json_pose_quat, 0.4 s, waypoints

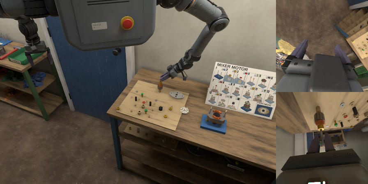R 314 -357 143, 31 63 -71, -90 44 0, 21. L 318 388 384, 0 0 -100, 0 -100 0, 94. Base. Camera -754 51 995, 74 -16 -66, -22 -98 -1
{"right": {"position": [0.314, -0.357, 0.143], "rotation": [0.326, -0.487, 0.785, 0.202], "gripper": 0.021}, "left": {"position": [0.318, 0.388, 0.384], "rotation": [0.000, -1.000, 0.000, 0.000], "gripper": 0.094}, "base": [0.000, 0.000, 0.000]}

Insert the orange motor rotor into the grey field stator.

{"right": {"position": [0.320, -0.347, 0.132], "rotation": [0.327, -0.484, 0.787, 0.201], "gripper": 0.000}, "left": {"position": [0.318, 0.388, 0.385]}}
